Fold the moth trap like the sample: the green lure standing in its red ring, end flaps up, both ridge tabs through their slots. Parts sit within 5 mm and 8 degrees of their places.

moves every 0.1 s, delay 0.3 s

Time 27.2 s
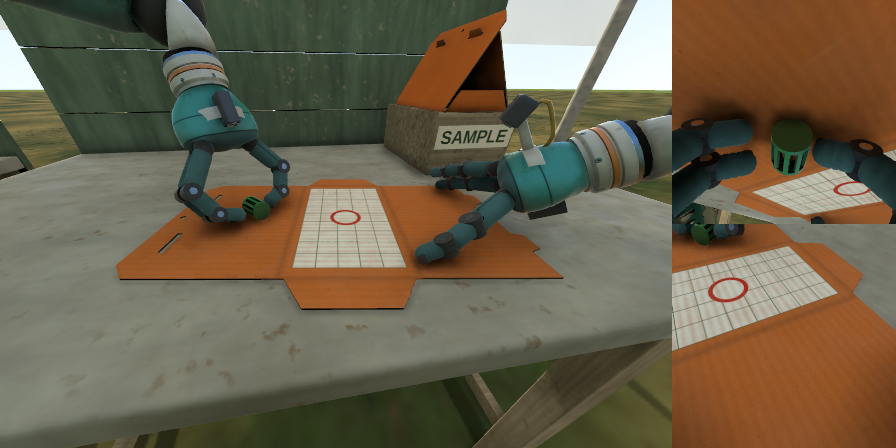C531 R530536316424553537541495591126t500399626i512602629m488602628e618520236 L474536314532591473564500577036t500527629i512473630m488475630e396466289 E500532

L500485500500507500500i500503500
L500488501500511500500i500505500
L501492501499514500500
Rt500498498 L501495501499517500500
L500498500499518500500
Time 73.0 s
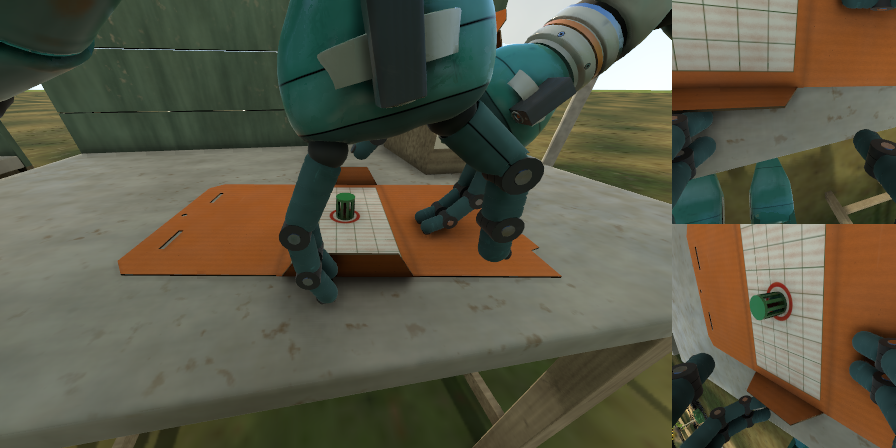C531 R518524307430571501571570500098t500441646i512556647m488556647e613509262 L512526281526597500597474499099t500559645i512442647m488442647e429496295 E500532

hold
Ri500507499m500507499 L500500502
L500500501
Ri500507499m500508499 L500500498
Ri500508499 L500500494
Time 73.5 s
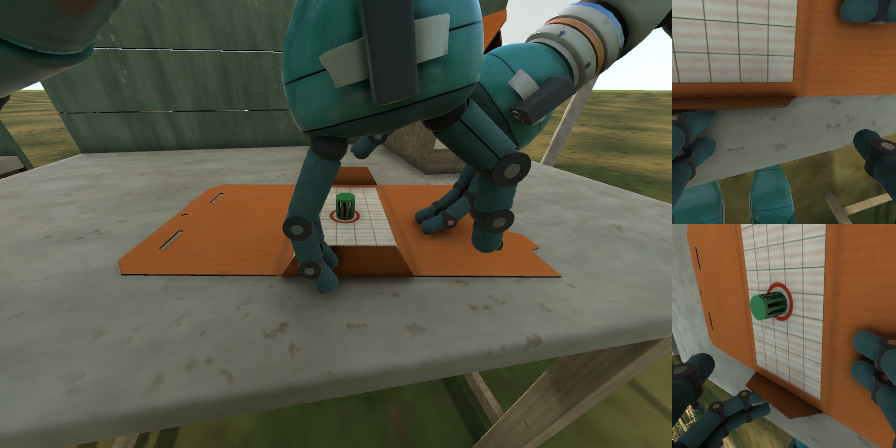C531 R518524307430571501571570500098t500441646i512556647m488556647e613509262 L512526283526597500597474499099t500559645i512442647m488442647e429496295 E500532

L500500491
Rm500508499 L500499490
L500499493
Ri500508498m500509498
hold
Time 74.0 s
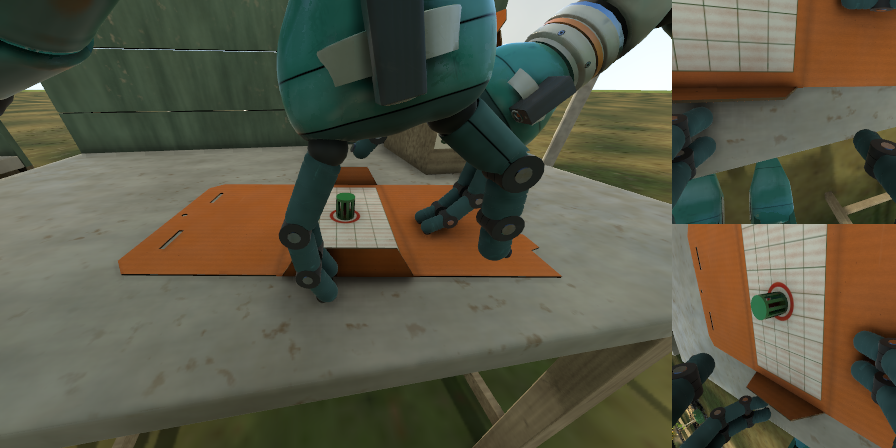C531 R518524307430571501571570500099t500441646i512557647m488557647e613509262 L512526280526597500597474499099t500559645i512442647m488442647e429496295 E500532

Ri500509498
hold
R500504500 L499497500500499501500
R500502500 L496492501e498486505
R500500500 L490487504500500501500e490477507
R501497500m500508499 L483484508e481479504
R503494500 L474485517500500498500
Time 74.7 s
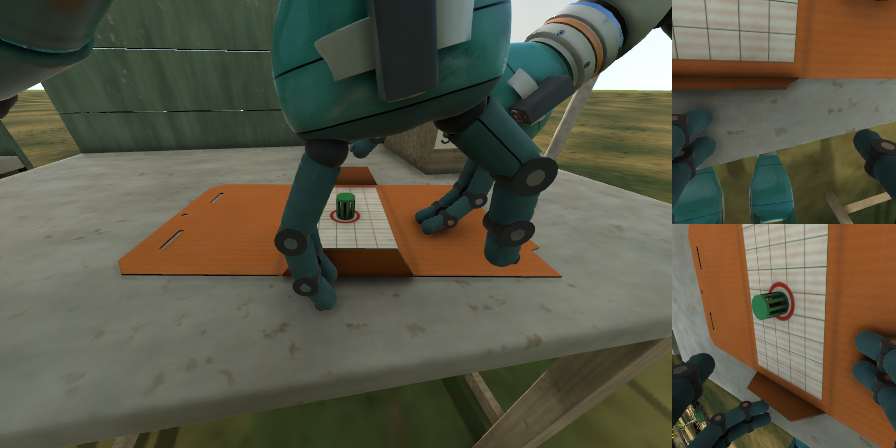C531 R518524307429571500571571500099t500441646i512558646m488558646e613509262 L512525278526597500597474500099t500559645i512442647m488442647e430496295 E500532

R504492501m500503500 L466489525500500496500
R508493502i500496501m500496501 L460493530499500495500
R515494504i500493501m500493501 L457493533499501494500
R522496506 L457495533500500492500
R525497507i500496501 L457497531500500491500
